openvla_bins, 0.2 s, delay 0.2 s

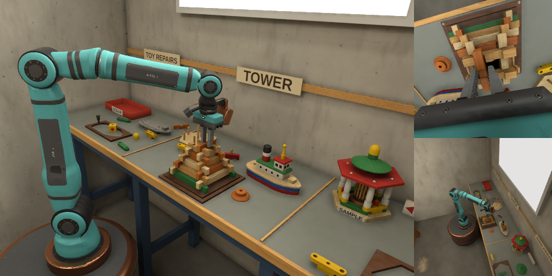R -1 17 1154, -4 92 39, -72 -30 62, 22. Base. Camera 636, 4 -92 -40

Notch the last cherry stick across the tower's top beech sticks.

123 102 139 128 128 128 61 128 128 128
